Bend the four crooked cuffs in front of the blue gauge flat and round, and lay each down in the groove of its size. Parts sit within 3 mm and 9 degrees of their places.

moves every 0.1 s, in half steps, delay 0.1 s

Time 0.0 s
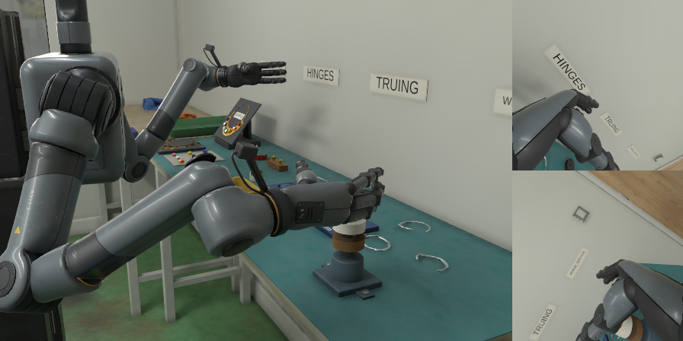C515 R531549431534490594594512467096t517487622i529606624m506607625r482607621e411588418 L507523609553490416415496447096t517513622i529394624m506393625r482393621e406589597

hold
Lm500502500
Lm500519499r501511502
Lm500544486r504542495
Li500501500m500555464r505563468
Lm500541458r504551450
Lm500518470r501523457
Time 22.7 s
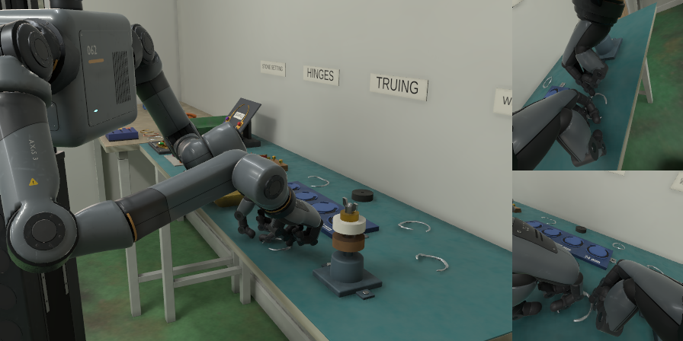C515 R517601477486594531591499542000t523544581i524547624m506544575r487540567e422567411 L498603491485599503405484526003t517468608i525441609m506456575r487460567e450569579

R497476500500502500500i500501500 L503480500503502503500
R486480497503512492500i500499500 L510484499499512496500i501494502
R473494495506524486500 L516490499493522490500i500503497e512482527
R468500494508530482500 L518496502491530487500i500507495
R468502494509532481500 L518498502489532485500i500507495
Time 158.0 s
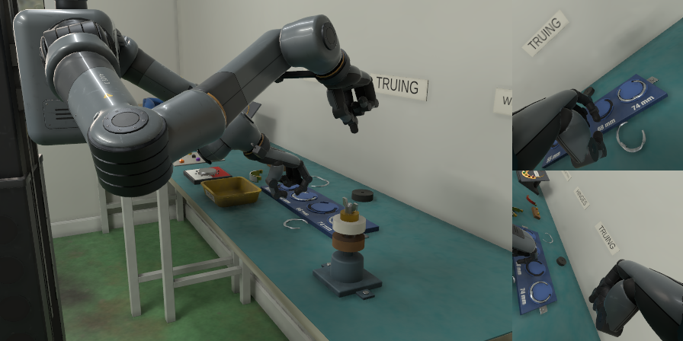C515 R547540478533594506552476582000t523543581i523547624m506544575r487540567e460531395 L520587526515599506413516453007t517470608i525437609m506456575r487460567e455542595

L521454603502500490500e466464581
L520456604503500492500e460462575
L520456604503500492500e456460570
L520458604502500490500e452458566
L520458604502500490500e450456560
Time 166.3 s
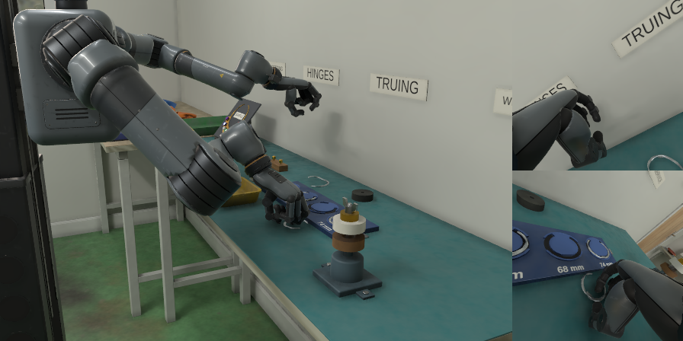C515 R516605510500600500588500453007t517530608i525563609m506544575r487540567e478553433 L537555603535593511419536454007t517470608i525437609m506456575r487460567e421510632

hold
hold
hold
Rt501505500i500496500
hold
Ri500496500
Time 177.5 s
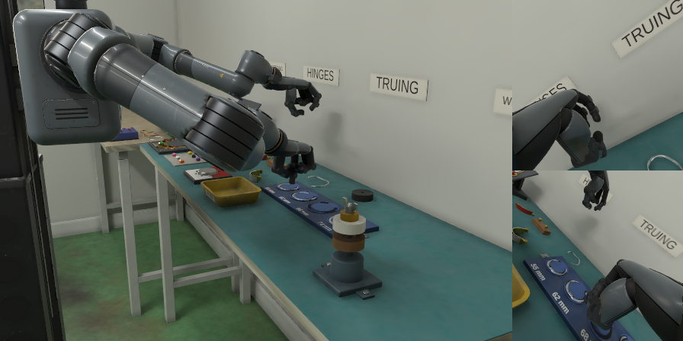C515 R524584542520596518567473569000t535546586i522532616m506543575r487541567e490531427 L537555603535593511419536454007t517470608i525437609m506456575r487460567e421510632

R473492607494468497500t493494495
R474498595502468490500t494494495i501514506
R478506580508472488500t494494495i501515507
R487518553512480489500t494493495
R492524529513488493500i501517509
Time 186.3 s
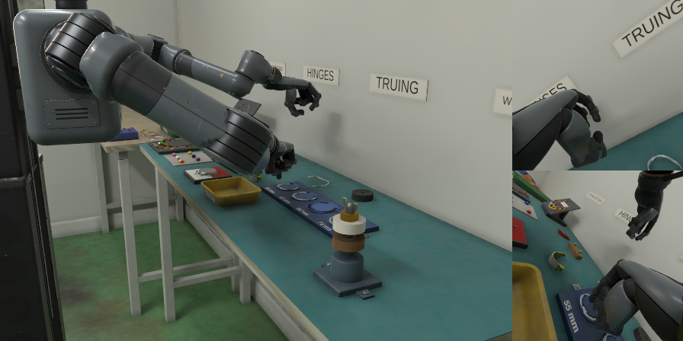C515 R517593568523593529542463583000t523544581i523547624m506543575r487541567e491541446 L537555603535593511419536454007t517470608i525437609m506456575r487460567e421510632

R500524497
R499518499
R500508500
hold
R500500500
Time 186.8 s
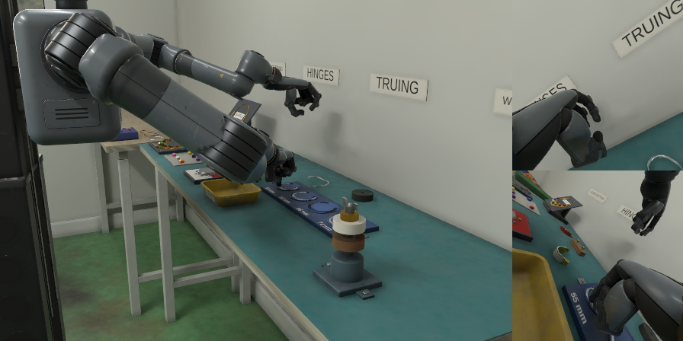C515 R517597568523593529542464583000t523544581i523547624m506543575r487541567e489544446 L537555603535593511419536454007t517470608i525437609m506456575r487460567e421510632

hold
hold
R500502500
hold
R500502500
hold
Ri500499500
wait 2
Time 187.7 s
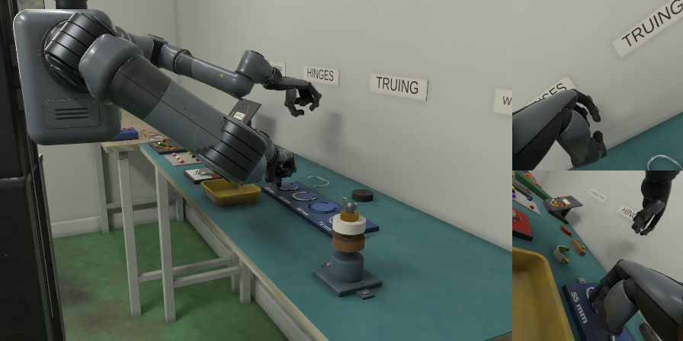C515 R517597568523593529542464583000t523544581i523547624m506543575r487541567e489544446 L537555603535593511419536454007t517470608i525437609m506456575r487460567e421510632

R500502500
hold
R500504500
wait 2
R500504503
R500504506
R500504506
R500504506
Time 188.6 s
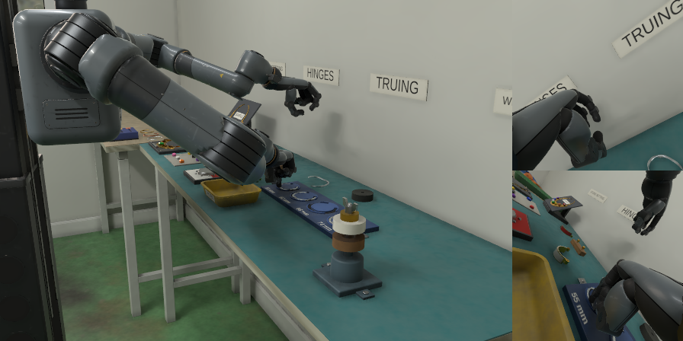C515 R517597568523593530542463583000t523543581i523547624m506543575r487541567e489544447 L537555603535593511419536454007t517470608i525437609m506456575r487460567e421510632

hold
R501502501
R501500501
R501494501i500501500
R500484500
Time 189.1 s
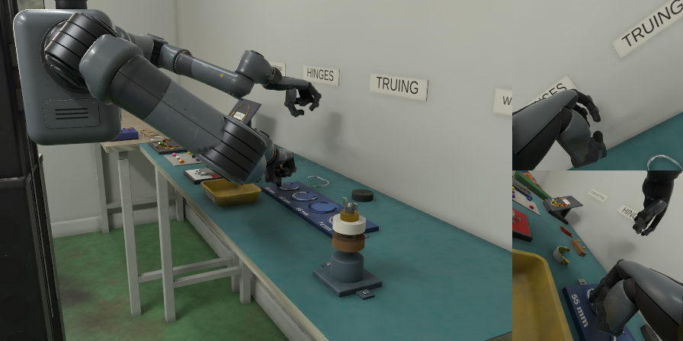C515 R517597569523593529542464583000t523543581i523547624m506543575r487541567e489544447 L537555603535593511419536454007t517470608i525437609m506456575r487460567e421510632

R500474500
R500464500
R500460500
R499474499
hold
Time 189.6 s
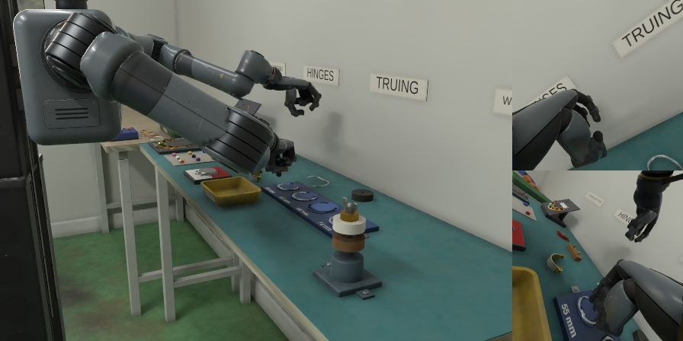C515 R517589569523593529542463583000t523543581i523547624m506543575r487541567e492539446 L537555604535593511419536454007t517470608i525437609m506456575r487460567e421510632

R500500500
hold
R502500496 L500502500500502500500t500502500i500498500
R514496476 L504518496500510503500t500508501i501492500
R530490450499500499500e507472458 L507534490500520506500t500512500i501489500
R543486425496502498500e507460439 L509544486500528508500t500509500i501491500
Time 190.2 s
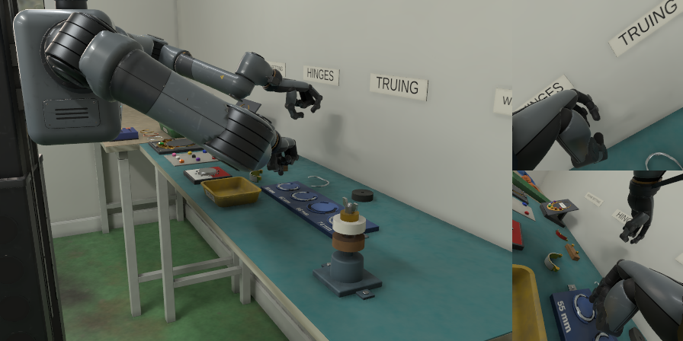C515 R520588564523593529542464583000t523543581i523547624m506543575r487541567e493537441 L537559603534594508415534460017t517477608i526430609m506456575r487460567e421511632

R553484407494504497500e500456429 L512548486498534510500
R558482400494506497500e494452426 L513546485500538511500
R559482399493506495500e490448427 L512546486501542513500
R559482399493506495500 L512544486501544513500
R559482399493506495500 L512544486501544513500
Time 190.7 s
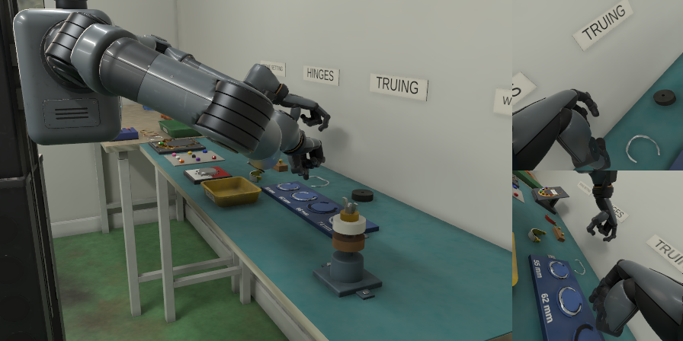C515 R536583536528593522545467583000t523543581i523547624m506543575r487541567e490524421 L540572598523597497403523495024t517481608i526426609m506456575r487460567e424510632

R559482399490506495500 L512542486502544511500
R559482399490506495500 L513540488504544513500
R559482399492506494500 L513538488505544512500
R559482402493506495500e477446461 L513536491508542509500
R558482403492506497500 L509538492508538509500
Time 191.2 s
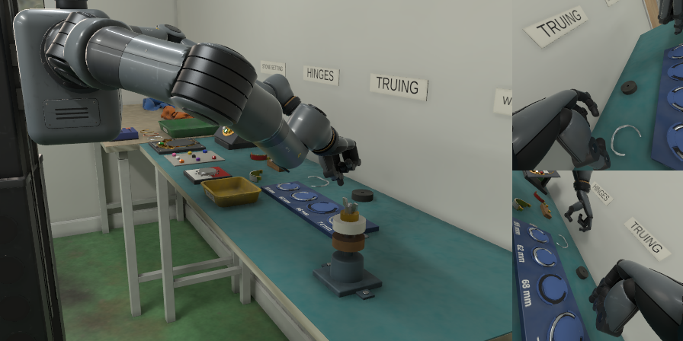C515 R552578508533593514548471583000t523543581i523547624m506543575r487541567e484510408 L543584595510599494408512536024t517481608i526426609m506456575r487460567e437503627

R558482403492506497500 L506538489507536510500
R552484411494504497500 L505536490505534509500
R544486421496504498500 L503536492507530507500
R536488436 L503534492507522505500
R529492452499502499500 L503530494504516502500
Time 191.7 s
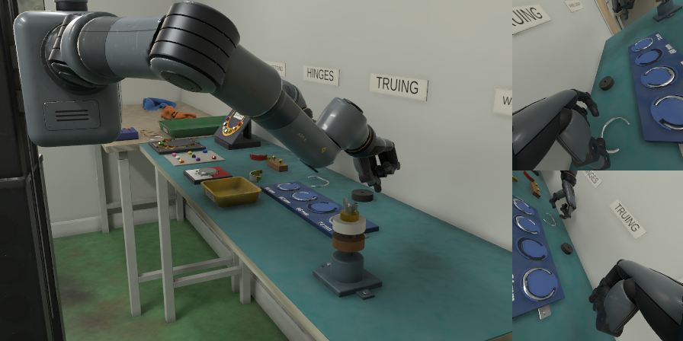C515 R566573484536593508551473582000t523543581i523547624m506543575r487541567e479500403 L545594592502600498422503562024t517481608i526426609m506456575r487460567e445511621

R515496475 L501518499501508501500
R505498493
R500498500
hold
hold
hold
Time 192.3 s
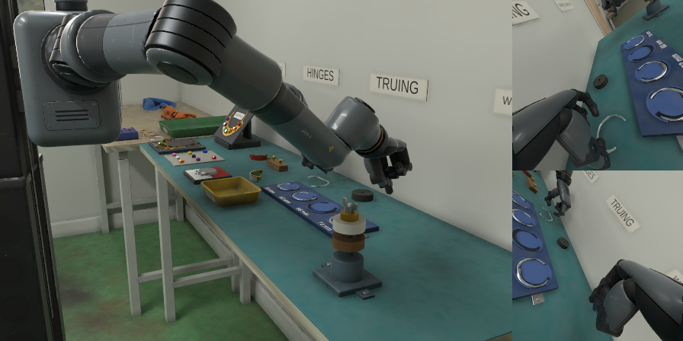C515 R568572481536593507551473582000t523543581i523547624m506543575r487541567e479499402 L545596592501600499424502565024t517481608i526426609m506456575r487460567e446513620

L500512500
L501524501499500499500
L501528501
L501524501
L499522499
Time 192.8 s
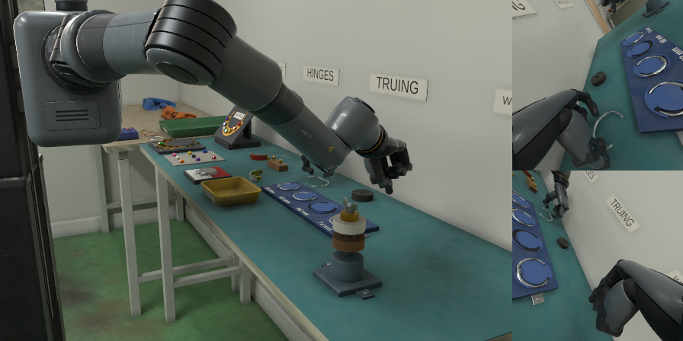C515 R568572481536593507551473582000t523543581i523547624m506543575r487541567e479499402 L545602592502600498424503565024t517481608i526426609m506456575r487460567e447516619

L499520501
L500522500
L500524500
L499534501
L497542503t500501501
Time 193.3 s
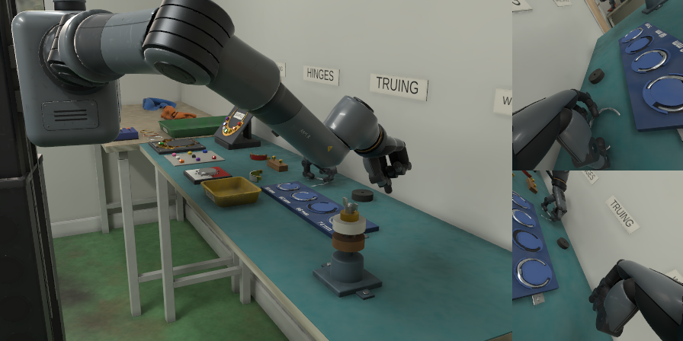C515 R567572481537593508551473582000t523543581i523547624m506543575r487541567e479499403 L546604592503600498424504565022t517481607i526428607m506456575r487460567e448519617

R506504503499500501500 L496542504i500497502
Lt500502501i500496503
L494536503t500502502
Li500496504
Lt500502502i500495504
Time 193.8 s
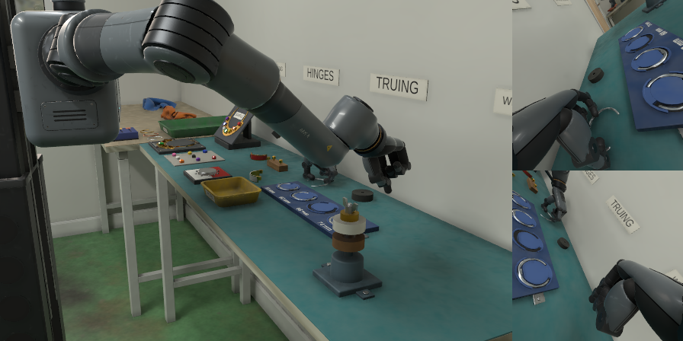C515 R567572481536593507551474582000t523543581i523547624m506543575r487541567e479498403 L546605592503600498424504564023t517481606i526428607m506456575r487460567e448520617

L494538503i500495505
R506504503 L494540503t501503503i501494505
hold
L494536503i501493503
L497518503t501504503i501493503
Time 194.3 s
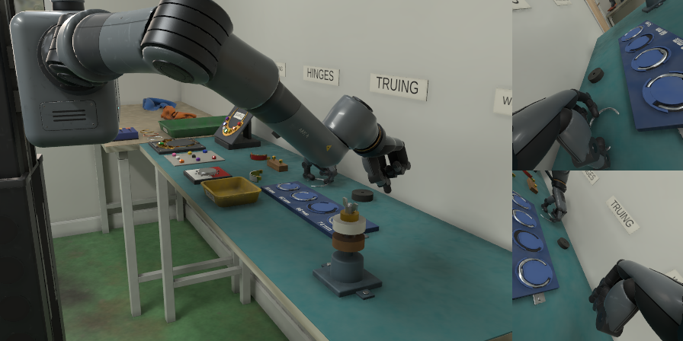C515 R567572480537593507551473582000t523543581i523547624m506543575r487541567e479498403 L546605592503600498424504565022t517480607i526427609m506456575r487460567e448520617

L500498500e497486503
L501484499t500505503i500493503e498478504
L500476500500502500500t500499500i500502500
L495480510501514499500t499490499i499510498
L495488521503526500500t499492498
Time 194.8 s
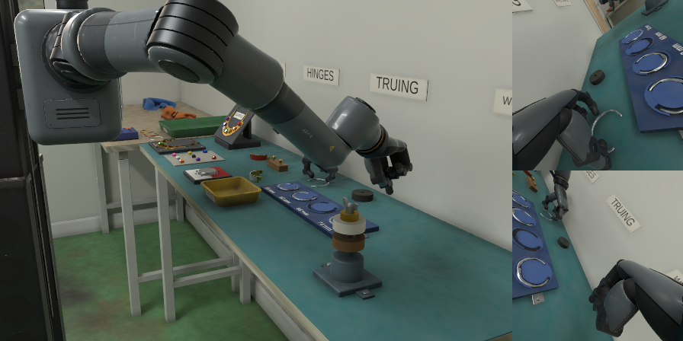C515 R568572481536593507551474582000t523543581i523547624m506543575r487541567e479498403 L546601593502600499427503568023t518481609i526426611m506456575r487460567e448517618

L495498524503536503500t499490498i499507498
L496500522503540503500t500493499i499506499
L496500520503534503500i499506499
L494498517501526501500t501503499i500505498
L495498510501514501500t501493496i499513494m500500497r500500497
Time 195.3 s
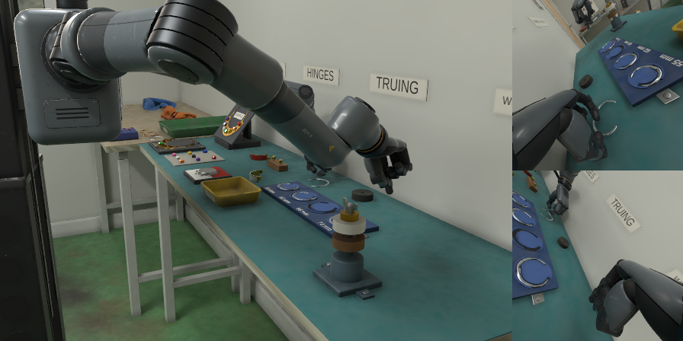C515 R568572481536593507551474582000t523543581i523547624m506543575r487541567e479498403 L544600599500600500452500588008t517471607i525437608m506456575r487460567e453521612

Lt500501500i500500501m500500501r500501500
Lt500500501i500498502m500500501r500500501
L501500501500500500500t499502502i500494503
Lt500500501
hold
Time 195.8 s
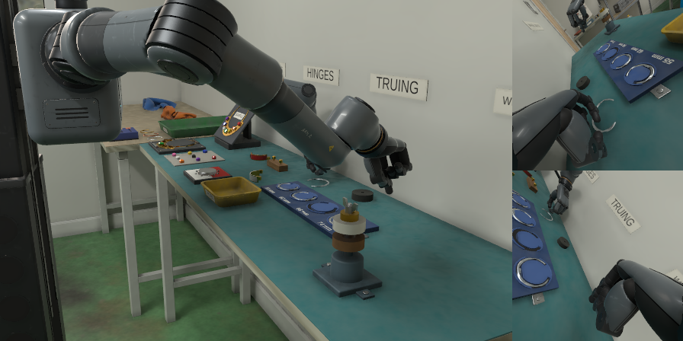C515 R568572481536593507551474582000t523543581i523547624m506543575r487541567e479498403 L544600599500600500454500589007t517470608i525437609m506456575r487460567e454521611

L499502499
L500508500
L501518501500498500500
L501522499
L500522500
L500518500
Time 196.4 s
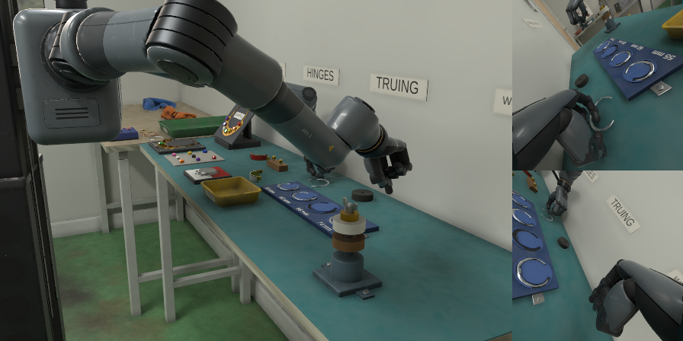C515 R568572481536593507551474582000t523543581i523547624m506543575r487541567e479498403 L545604599500600500453500588007t517470608i525437609m506456575r487460567e456524608

L500514500
L500510500
hold
hold
Lt499496501i499504501
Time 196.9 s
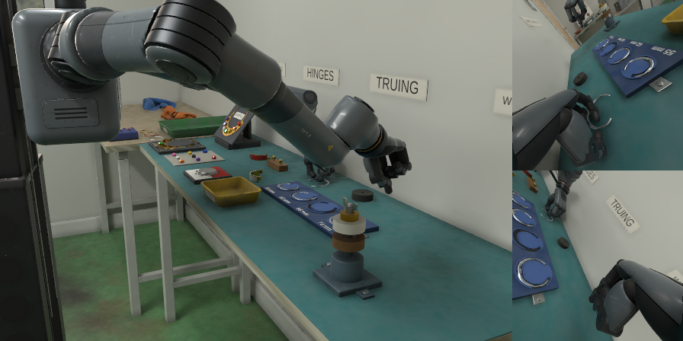C515 R567572481536593507551474582000t523543581i523547624m506543575r487541567e479498403 L545606599500600500453500588006t518470607i525437608m506456575r487460567e456525607

hold
Li500505500
Lt500497500i499505500
Li499505500
Li499505500
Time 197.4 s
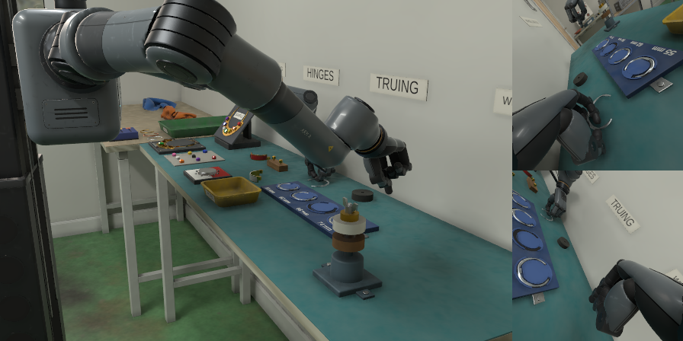C515 R567572481536593507551474582000t523543581i523547624m506543575r487541567e479498403 L545605599500600500453500588000t517466607i525443609m506456575r487460567e456525607

Lt500497500i499505500
Lt500497500i499505500
Lt500497500
Lt500497500i500503500
Lt500496500
Lt500501500i500501500
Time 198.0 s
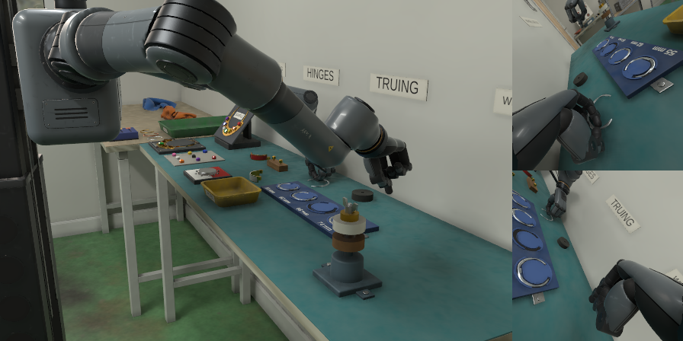C515 R567572481536593507551474582000t523543581i523547624m506543575r487541567e479498403 L545605599500600500453500588000t517462607i524448609m506456575r487460567e456525607

Lt501498499i500503498m500500499r500500499
L497510503t501495497i499507496m500500497r500500497
Lt501492496i499508495
Lm500500497r500500497
Lt501495499i499506497m500500497r500500497
Lt502499500i500503499m500500497r500500497
Lm500500497
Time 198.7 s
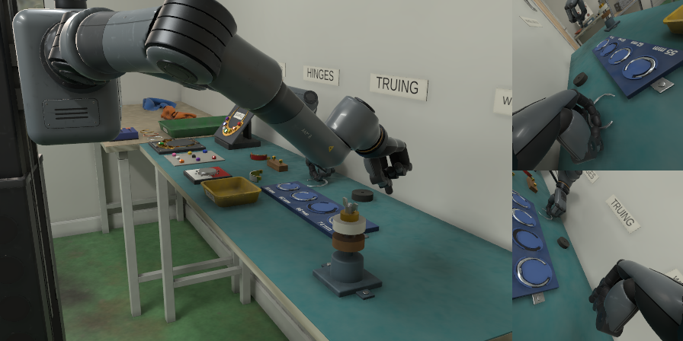C515 R568572481536593507551474582000t523543581i523547624m506543575r487541567e479498403 L545606599500600500453500588000t516461606i524449608m506456570r487459562e456525607

hold
hold
L496500504
L496490504
L499478501t501498500i500504498m500500501r500499501
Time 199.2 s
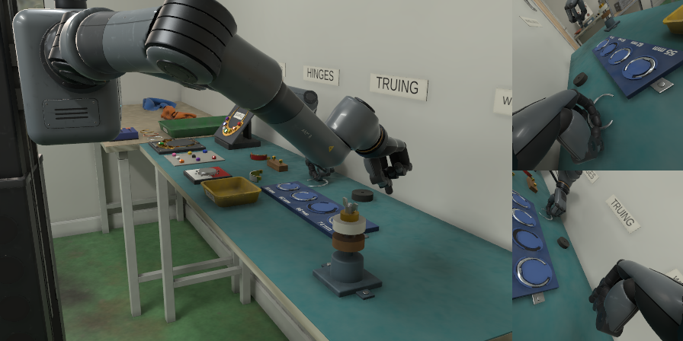C515 R568573481536593507551474582000t523543581i523547624m506543575r487541567e479498403 L545605599500600500453500588000t517462606i524449609m506456568r487460561e455524608

L500470500e492478515
L500470500e495478513
L500472500t501497499
L499484499
hold
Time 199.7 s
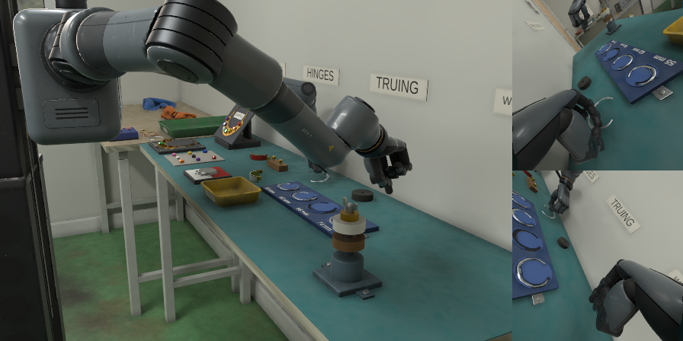C515 R568572481536593507551474582000t523543581i523547624m506543575r487541567e479498403 L544598599500600500453500588000t517462607i524449609m506456569r487459562e454520612

hold
L499472496
L496446490500496497500
L492440483499480490500
L487446477498462483500e432450562
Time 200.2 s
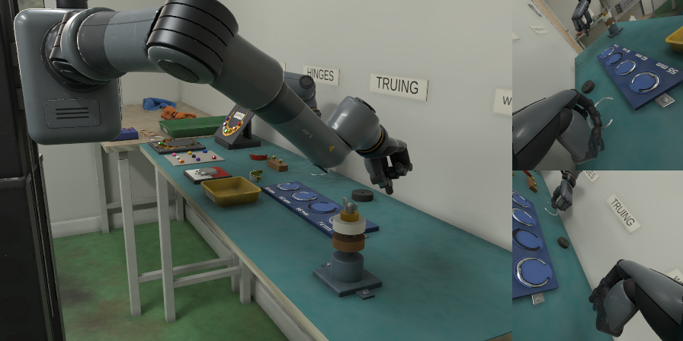C515 R568573481536593507551474582000t523543581i523547624m506543575r487541567e479498403 L544591598502600501450500586000t517462607i524449609m506456569r487459562e448515618

L484458477495452477500e427444557
L484470477493450474500e440440542
L487482477489460480500e459450524
L491486481488470487500e473478514
Re500502500 L492490483490476490500e468516513
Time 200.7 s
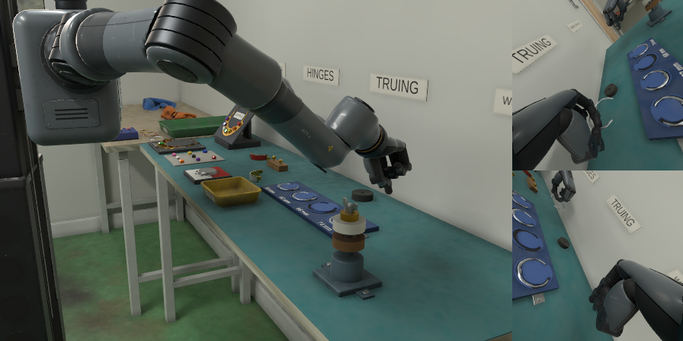C515 R568572481536593507551474582000t523543581i523547624m506543575r487541567e479498403 L541582592520598500421516559000t517462607i524449609m506456569r487459562e434501628

L491494481492476491500e457552515
L491492481490468493500e456578511
L489488480487454495500
L490484477483442497500
L488484475482438498500
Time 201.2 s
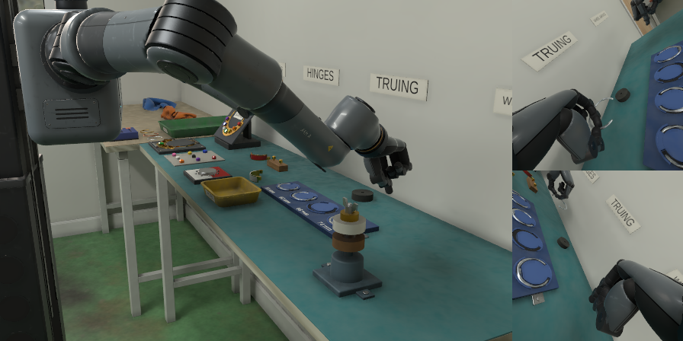C515 R568572481536593507551474582000t523543581i523547624m506543575r487541567e479498403 L539579586526596499407526528000t517462607i524449609m506456569r487459562e423521630

L488486473483440499500
L488488473483440499500
L487490471484440501500e521550473
L487490468484440501500e532546467
L487492466483440502500e538548459
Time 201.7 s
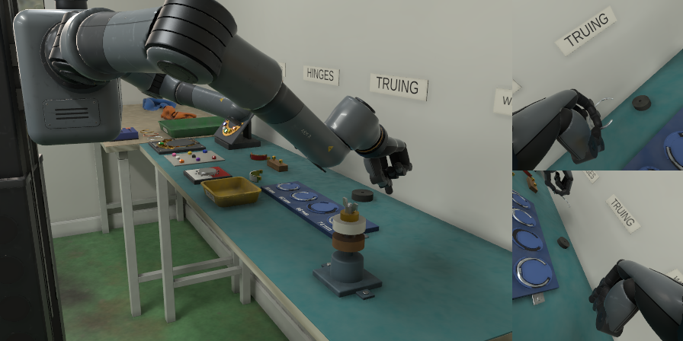C515 R568572481536593507551474582000t523543581i523547624m506543575r487541567e479498403 L535575579528596498409526469000t517462607i524449609m506456569r487459562e425536624

L484494463484440504500e546546452
L486494461486440508500
L486494461487442515500e567526440
L486496458488444522500e575514434
L485496454492444527500e577512421
